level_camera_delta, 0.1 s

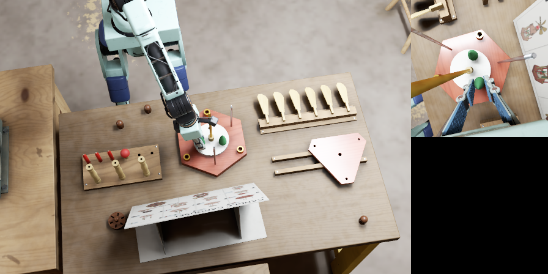R -86 1671 773, 17 98 3, 15 0 -99, 26. Base. Camera 1747, -4 90 43, 100 4 0

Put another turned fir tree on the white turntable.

R499505500500500500476
